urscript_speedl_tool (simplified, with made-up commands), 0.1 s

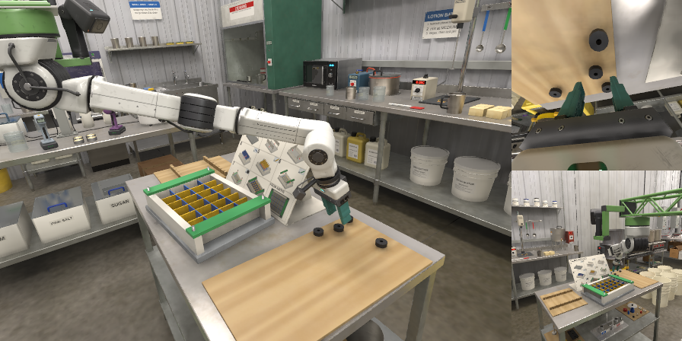R 203 459 718, 29 95 15, -47 0 88, 48. Base. Camera 526, -3 39 92, 100 7 0

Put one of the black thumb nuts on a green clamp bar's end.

speedl(in_tool([0.019, 0.001, 0.057, 0.03, 0.00, 0.08]), a=5)
rq_move(124)
set_base([0.000, 0.000, 0.00])
